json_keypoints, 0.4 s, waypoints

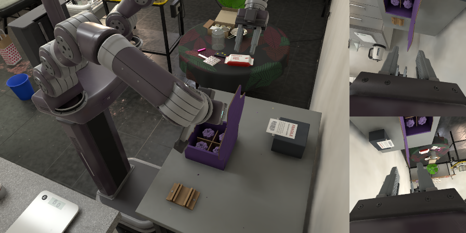R 556 -163 380, 2 70 -71, -100 1 -1, 40. L 551 156 372, 0 -71 -71, 100 0 0, 40. Base. Camera 724 -636 868, -36 61 -70, 90 42 -10
{"right": {"points": [553.8, -247.0, 465.9, 586.1, -163.5, 380.6, 525.9, -162.7, 379.8]}, "left": {"points": [551.7, 240.5, 456.4, 581.3, 155.5, 371.6, 521.6, 155.7, 371.6]}, "base": [0.0, 0.0, 0.000]}

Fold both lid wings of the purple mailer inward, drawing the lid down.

{"right": {"points": [568.7, -246.4, 459.3, 600.1, -162.8, 373.7, 540.0, -162.1, 373.5]}, "left": {"points": [566.6, 240.5, 449.6, 595.2, 155.5, 364.4, 535.5, 155.8, 365.0]}, "base": [-2.3, 0.5, 0.001]}
